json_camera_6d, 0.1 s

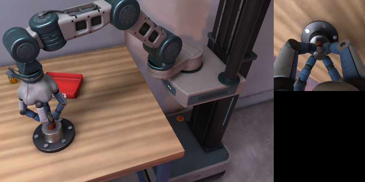R -284 77 790, 0 73 68, 95 -20 22, 29, tips 0 -23 156, 24 0 158, 0 25 158, -24 0 158. Base. Camera 704, 0 -73 -68
{"arm": {"position": [-0.284, 0.077, 0.790], "rotation": [-0.298, -0.651, 0.698, 0.955, -0.202, 0.219], "gripper": 0.029, "thumb": [0.000, -0.023, 0.156], "index": [0.024, 0.000, 0.158], "middle": [0.000, 0.025, 0.158], "ring": [-0.024, 0.000, 0.158]}, "base": [0.000, 0.000, 0.000]}

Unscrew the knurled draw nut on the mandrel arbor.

{"arm": {"position": [-0.283, 0.078, 0.790], "rotation": [0.159, -0.673, 0.722, 0.987, 0.111, -0.114], "gripper": 0.032, "thumb": [0.000, -0.024, 0.156], "index": [0.025, 0.000, 0.157], "middle": [0.000, 0.026, 0.158], "ring": [-0.026, 0.000, 0.158]}, "base": [0.000, 0.000, 0.000]}
